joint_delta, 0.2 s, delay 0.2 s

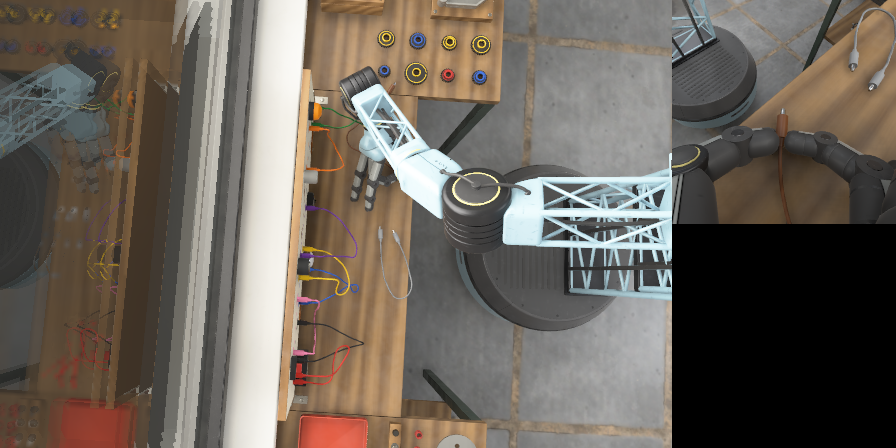R joints -5 102 -52 67 -99 -97 75, 629 -135 16, -39 60 -69, 77 63 11, 4, tips 0 -17 158, 30 115 164, 0 11 159, -30 120 161. Torso joints 804. Base. Camera 792 120 1467, 0 -9 -100, -100 -3 1

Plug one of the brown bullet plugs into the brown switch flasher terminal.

R486482496526492490497496t500511493i500487508m500485491r500488509 B500500500
